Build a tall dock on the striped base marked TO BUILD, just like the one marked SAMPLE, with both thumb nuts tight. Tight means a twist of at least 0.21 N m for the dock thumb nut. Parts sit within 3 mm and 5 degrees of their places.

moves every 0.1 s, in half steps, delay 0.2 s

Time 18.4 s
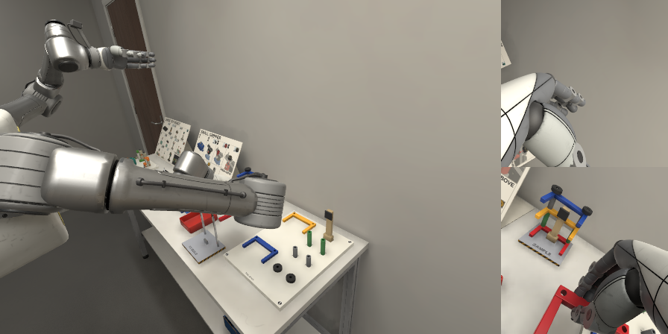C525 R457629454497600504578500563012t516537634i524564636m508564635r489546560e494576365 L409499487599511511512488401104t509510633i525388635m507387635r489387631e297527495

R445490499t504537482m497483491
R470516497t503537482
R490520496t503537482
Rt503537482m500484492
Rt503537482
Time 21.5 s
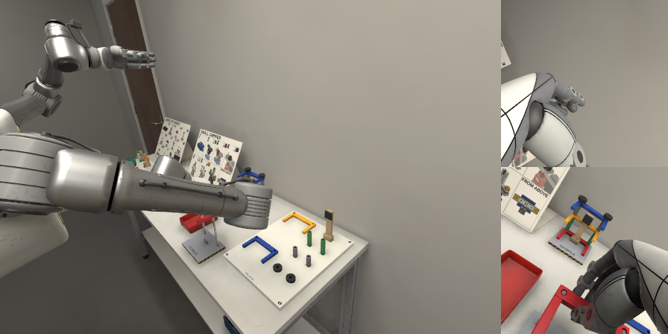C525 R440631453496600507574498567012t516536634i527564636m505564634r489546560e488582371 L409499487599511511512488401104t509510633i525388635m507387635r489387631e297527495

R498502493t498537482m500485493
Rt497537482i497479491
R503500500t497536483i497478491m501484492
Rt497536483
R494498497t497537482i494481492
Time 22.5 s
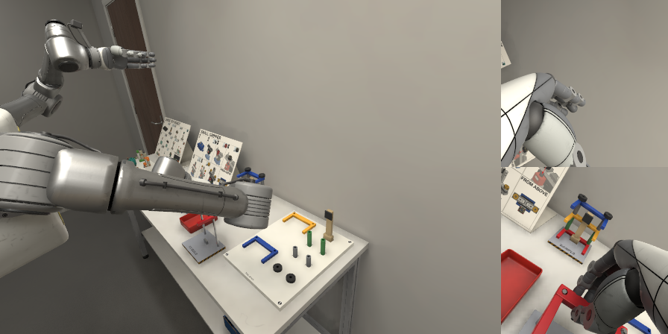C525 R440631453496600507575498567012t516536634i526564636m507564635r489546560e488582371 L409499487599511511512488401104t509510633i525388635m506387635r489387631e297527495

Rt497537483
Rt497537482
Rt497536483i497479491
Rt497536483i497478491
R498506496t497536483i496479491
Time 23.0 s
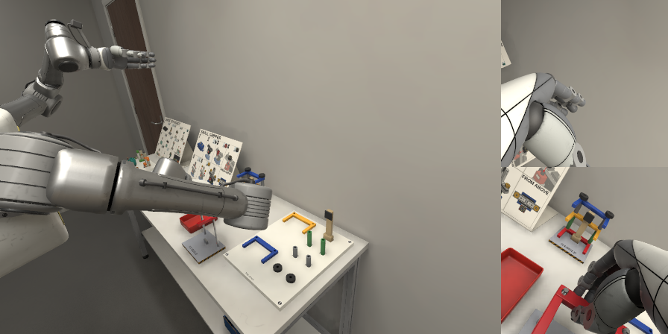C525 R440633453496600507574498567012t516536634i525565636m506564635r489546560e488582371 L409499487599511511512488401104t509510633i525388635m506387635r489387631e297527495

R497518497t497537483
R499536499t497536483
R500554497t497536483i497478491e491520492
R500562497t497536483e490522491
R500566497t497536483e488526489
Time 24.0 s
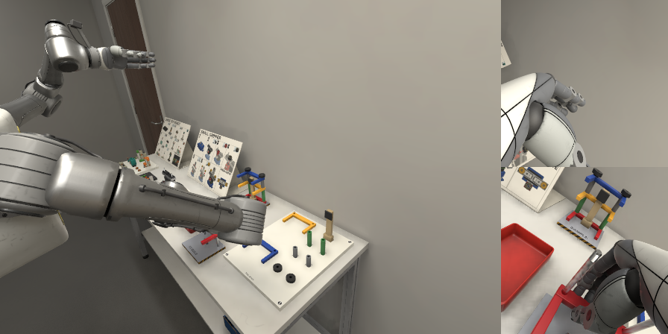C525 R440654453496600508574498567012t516536634i526565636m506564635r489546560e484591368 L409499487599511511512488401104t509510633i525388635m506387635r489387631e297527495

R498532496t496536483
R500518497t496536483
Rt496536483
Rt496536483
Rt496536483
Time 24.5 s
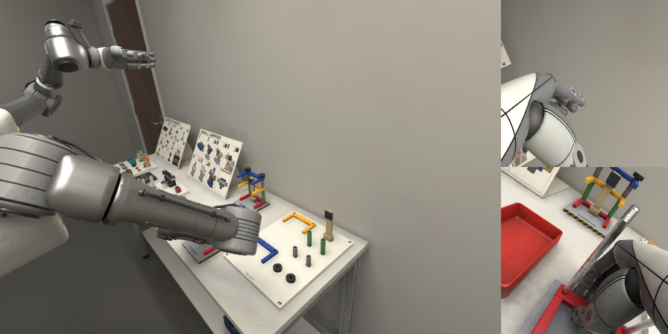C525 R440665453496600508574498567012t516536634i526565636m506564635r489546560e481596366 L409499487599511511512488401104t509510633i525388635m507387635r489387631e297527495

Rt496536483
R498500496t497519493i498489496m500492496
R498500496500502500500t500501500i500499500m500499500
Rt500499500i500501500m500501500
R500500497500498500500
R500500497t500499500i500500499m500501500
R500498497i500500499
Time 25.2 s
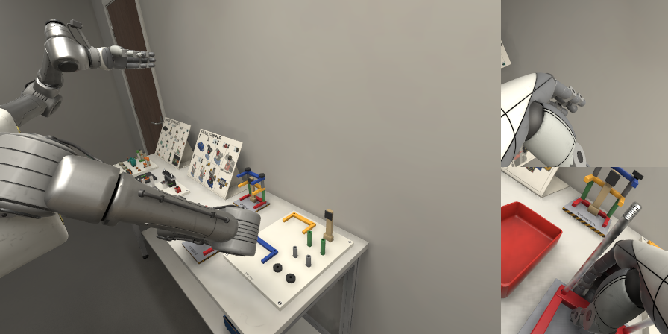C525 R440665453496600508574497567015t516535634i526567636m507566635r489546560e480596366 L409499487599511511512488401104t509510633i525388635m507387635r489387631e297527495

R500490497t499495500i500504500m500505500r500500501
R500478497t499492500i499508500m500509500r500498505
R500458500t499495500i499506499r500499506e513480509
R499436499i500502499m500502500r500499506e518470513
R500416500t500501500r500499506e521464513
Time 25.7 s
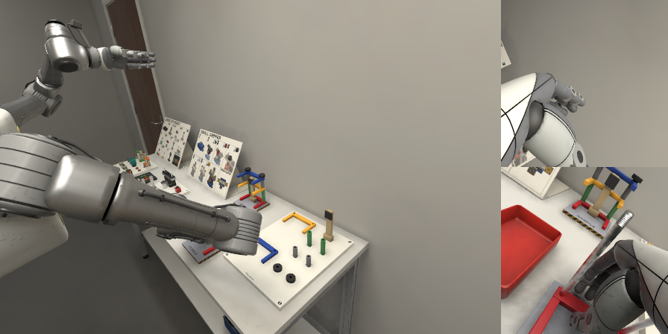C525 R440663453496600508574498567028t515529634i525573636m507573635r489545563e481595366 L409499487599511511512488401104t509510633i525388635m507387635r489387631e297527495

R501402499e522460514
R500396497r500499503e522456517
R500394497e521454522
R500400500e518454522
R499412499e514460521
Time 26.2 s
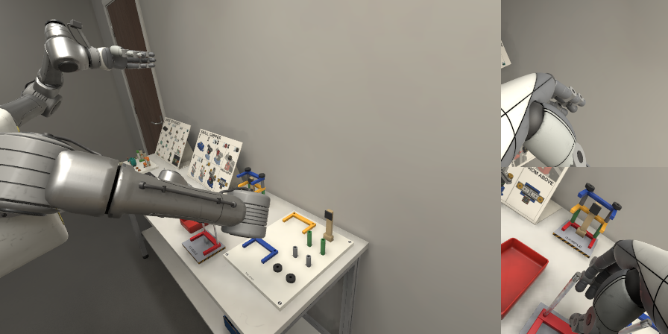C525 R440639453496600509574497567028t515529634i526573635m507573635r489543571e487586369 L409499487599510511512488401104t509510633i525388635m507387635r489387631e297527495

R500428497e509466517
R500450497
R500470500
hold
R500496497
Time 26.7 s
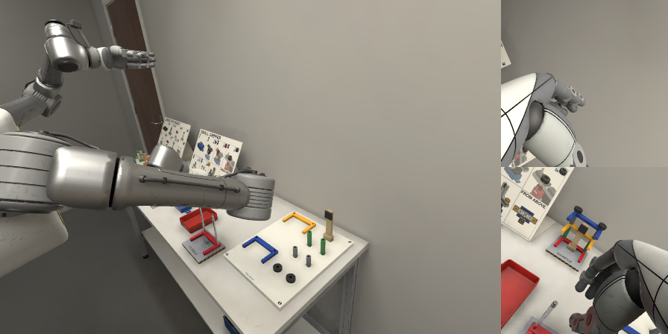C525 R440621453496600509574497567028t515529634i526573635m507573635r489543571e490577373 L409499487599510511512488401104t509510633i525388635m507387635r489387631e297527495

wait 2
Rt500499500i500501501m500499500
Rt498491502i498511503m499492496
Rt496477502i496525502m499477476
Rt495468499i495532499m500476458
Rt495471497i494527497m501486456
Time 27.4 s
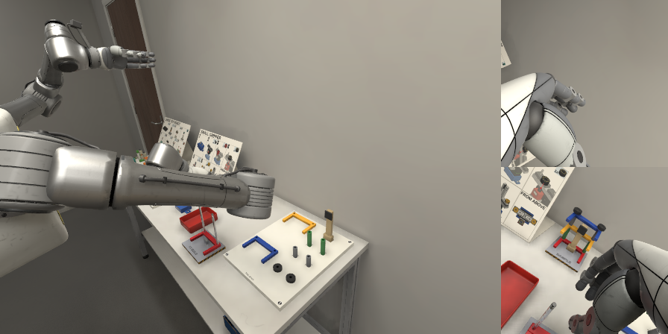C525 R440620453496600508574498568034t514523635i525581637m506567632r489543571e490576373 L409499487599511511512488401104t509510633i525388635m507387635r489387631e297527495

Ri494514497m501496475
Rm500498491
Rm500500495
hold
R508500494t501505501i500497501
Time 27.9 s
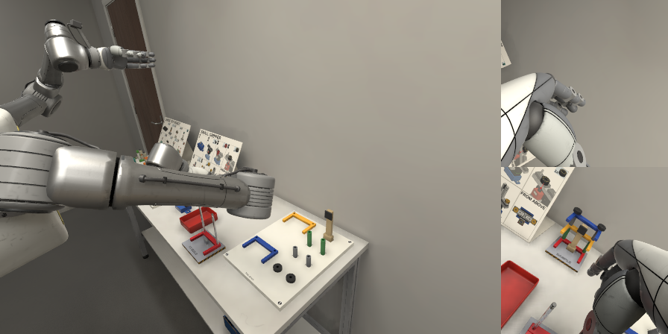C525 R440620453496600508574498568072t509490633i516612634m506545584r489543571e490576373 L409499487599511511512488401104t509510633i525388635m507387635r489387631e297527495

R522502490501502501500t501509501i500494501
R543504482503504503500t502511501i500491501
R564506474504506504500t502510500i500490500e532486440
R582508469504506504500t502509500i500490500
R596512465506506505500t502509500i500490500
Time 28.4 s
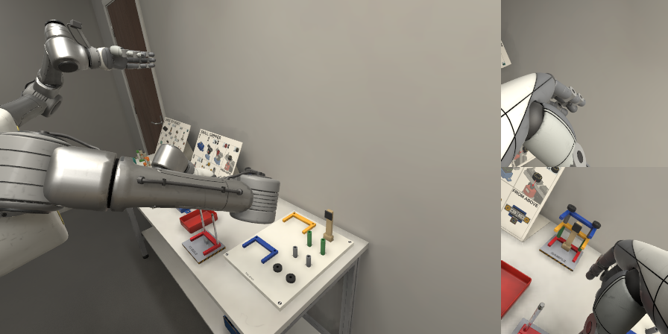C525 R446621451495599509575498566058t510500634i516603636m506547580r489543571e493576369 L409499487599510511512488401104t509510633i525388635m507387635r489387631e297527495

R603512463506508505500t502510500i500490500
R603512463506508505500t502510500i500490500e529472408
R601512462507508507500t502509500i500490500e524468414
R601514462509510505500t502509500i500489500e517472418
R603514463507510504500t501508500i500489500
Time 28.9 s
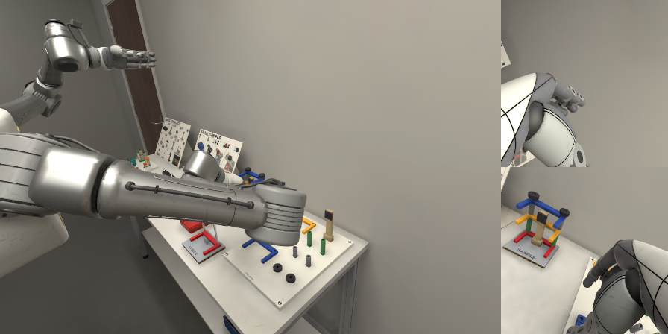C525 R472624443491599514579499561035t513515634i516587636m506547580r489543571e502570346 L409499487599511511512488401104t509510633i525388635m507387635r489387631e297527495

R603512463507508504500t501507500i500494500
R601512462506508505500t501508500i500494500
R601512462507508504500t500502499i500493499e503474446
R602512465507508504500t501514496i502480495m500500497r500501498e502474453
R600512464507508504500t500501500i499499500m500501500r500500501e499480459
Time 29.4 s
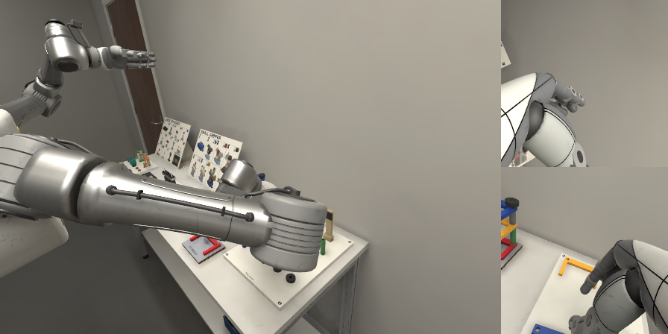C525 R499628434487597521584500555017t515527634i517574636m506547580r489543571e505563325 L409499487599511511512488401104t509510633i525388635m507387635r489387631e297527495

R600512464509508505500t500504499i500497499r500500501e498484463
R601512462507510504500t499496502i499509502e497490470
R602512465509510502500e497492479
R600514464509508502500
R589526467506508503500t500499500
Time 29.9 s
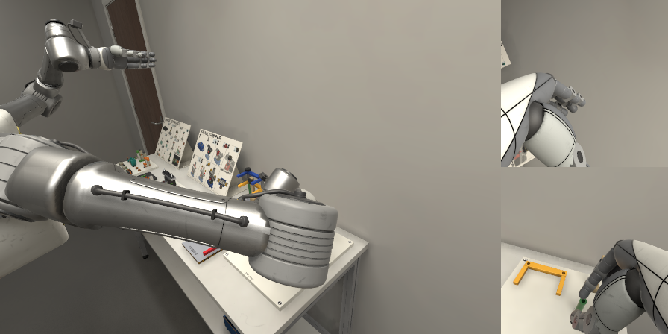C525 R526632425484595528588500548011t515531634i517569635m506548580r489543571e505557314 L409499487599511511512488401104t509510633i525388635m506387635r489387631e297527495

R571544472506506503500
R546554482504504501500
R521550492
R504534498
R496518499
